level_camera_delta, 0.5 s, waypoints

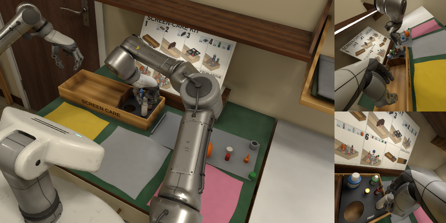R -28 675 840, -2 100 3, 93 1 38, 16, tips 15 32 134, 26 65 136, 6 63 135, -12 47 60. L -349 610 948, 0 100 -1, -99 0 -12, 35, tips 14 -25 134, 25 -76 135, 7 -76 135, -11 -43 71. Base. Camera 800, 6 65 76, 100 -9 0

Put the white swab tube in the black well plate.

R500509500500500500485t501513497i498492497m500496499r500499500 L500500500500500500501t500500500i500500500m500500500r500500500 B500500500
